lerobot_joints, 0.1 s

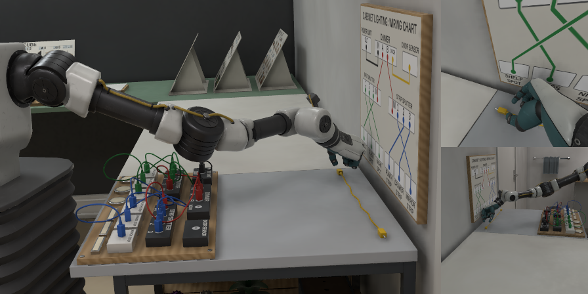R joints 23 61 53 55 -38 54, 479 -768 867, 59 19 -79, 31 -95 0, 12, tips 16 28 124, 15 66 125, 6 43 74, -10 40 66, -22 39 59. Torso joints 289. Base. Camera -1212 -879 1363, 93 25 -25, 24 -97 -6
{"j1.pos": 23.0, "j2.pos": 61.4, "j3.pos": 53.2, "j4.pos": 55.2, "j5.pos": -37.8, "j6.pos": 53.8, "grip.pos": 13, "thumb_x.pos": 15.5, "thumb_y.pos": 27.6, "thumb_z.pos": 124.1, "index_x.pos": 15.4, "index_y.pos": 66.1, "index_z.pos": 125.3, "middle_x.pos": 5.8, "middle_y.pos": 43.4, "middle_z.pos": 73.8, "ring_x.pos": -9.7, "ring_y.pos": 39.9, "ring_z.pos": 65.9, "little_x.pos": -21.6, "little_y.pos": 39.2, "little_z.pos": 59.3, "t1.pos": 289.2, "forward.pos": 0.0, "left.pos": 0.0, "turn_left.pos": 0.0}

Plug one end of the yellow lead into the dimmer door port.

{"j1.pos": 30.5, "j2.pos": 56.1, "j3.pos": 46.5, "j4.pos": 50.7, "j5.pos": -37.0, "j6.pos": 49.3, "grip.pos": 12, "thumb_x.pos": 16.0, "thumb_y.pos": 28.6, "thumb_z.pos": 124.0, "index_x.pos": 14.9, "index_y.pos": 66.4, "index_z.pos": 125.1, "middle_x.pos": 5.7, "middle_y.pos": 43.6, "middle_z.pos": 73.9, "ring_x.pos": -9.8, "ring_y.pos": 39.9, "ring_z.pos": 66.0, "little_x.pos": -21.5, "little_y.pos": 39.2, "little_z.pos": 59.3, "t1.pos": 289.1, "forward.pos": 0.0, "left.pos": 0.1, "turn_left.pos": 0.0}
